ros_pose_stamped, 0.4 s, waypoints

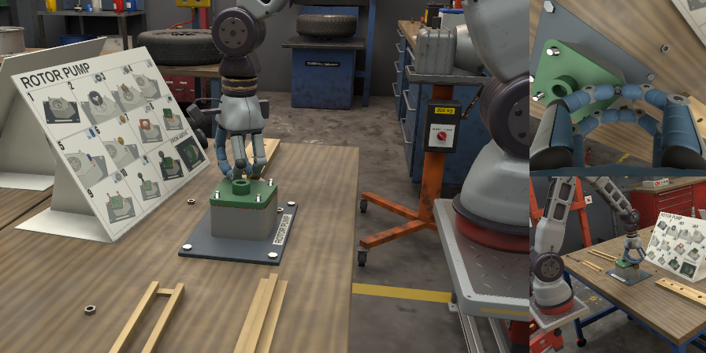R 755 -22 77, 1 0 -100, 56 -83 1, 8, tips 19 -11 130, 18 13 130, -18 7 128, -18 -6 128. Base. Camera 554 849 405, 16 -92 -34, -98 -18 1
pose: {position: {x: 0.7546, y: -0.0218, z: 0.0771}, orientation: {x: 0.956, y: 0.293, z: 0.005, w: 0.004}}
gripper: {position: 0.0081}
thumb: {thumb_x: 0.0187, thumb_y: -0.0115, thumb_z: 0.1299}
index: {index_x: 0.0184, index_y: 0.0126, index_z: 0.1304}
middle: {middle_x: -0.0184, middle_y: 0.0066, middle_z: 0.1280}
ring: {ring_x: -0.0184, ring_y: -0.0062, ring_z: 0.1278}
base: {forward: 0.0000, left: 0.0000, turn_left: 0.000}

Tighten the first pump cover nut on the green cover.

pose: {position: {x: 0.7615, y: -0.0262, z: 0.0774}, orientation: {x: 0.859, y: 0.511, z: 0.006, w: 0.006}}
gripper: {position: 0.0113}
thumb: {thumb_x: 0.0187, thumb_y: -0.0133, thumb_z: 0.1305}
index: {index_x: 0.0184, index_y: 0.0137, index_z: 0.1302}
middle: {middle_x: -0.0184, middle_y: 0.0077, middle_z: 0.1280}
ring: {ring_x: -0.0184, ring_y: -0.0068, ring_z: 0.1273}
